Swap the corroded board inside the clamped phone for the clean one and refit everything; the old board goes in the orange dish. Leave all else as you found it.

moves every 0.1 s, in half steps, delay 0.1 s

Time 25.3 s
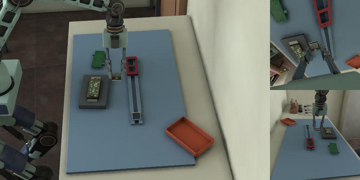C544 R476805595499596472600501500036e397706594

R561536511500494497500
R538536507500494497500
R518530504
R506520501
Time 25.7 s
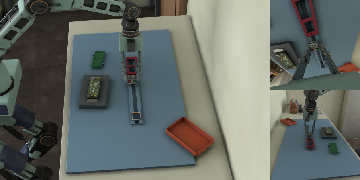C544 R489812597500596472600501504036e409715595

R500512500
R500508500
R500506500
hold
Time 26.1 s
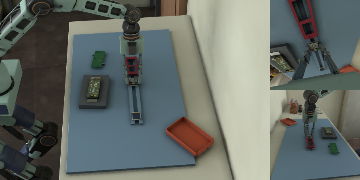C544 R490815597501596473600500504036e410716596

R500504500
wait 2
R500502500
R500500500500498500505
hold
R500500500500500500500
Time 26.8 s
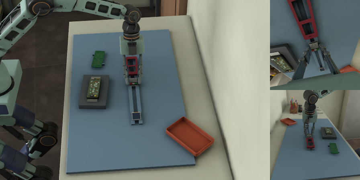C544 R490815597501596473600500505036e410717596

hold
hold
R500496500
R500492500
